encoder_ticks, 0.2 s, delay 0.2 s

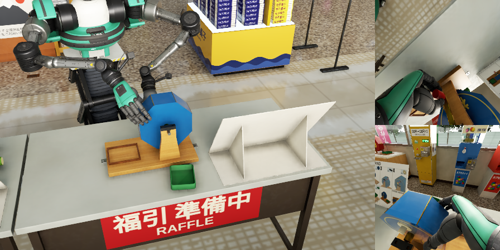R joints 88 25 -82 77 55 -49 84, 679 15 208, 11 56 -82, 98 -21 -1, 96, tips 15 -9 124, 21 103 125, 4 103 125, -13 104 122, -28 102 103. L joints 87 47 -117 117 4 -57 -83, 542 121 79, 98 -21 0, -1 -5 100, 14, tips 15 -31 125, 21 -61 126, 4 -58 125, -13 -53 122, -27 -55 109. Torso joints 237. Base. Camera 1804 -356 951, -74 36 -57, 44 90 -1
3052,2336,1117,2924,2677,1487,3007,96,15,-9,124,21,103,125,4,103,125,-13,104,122,-28,102,103,3036,2584,716,3381,2089,1394,1105,14,15,-31,125,21,-61,126,4,-58,125,-13,-53,122,-27,-55,109,237,0,0,2048

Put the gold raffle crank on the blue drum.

3046,2327,1115,2916,2667,1491,3015,96,15,-9,124,21,103,125,4,103,125,-13,104,122,-28,102,104,3036,2584,716,3381,2089,1395,1106,0,18,-48,120,21,-47,122,4,-53,123,-13,-53,122,-27,-55,109,237,0,0,2048
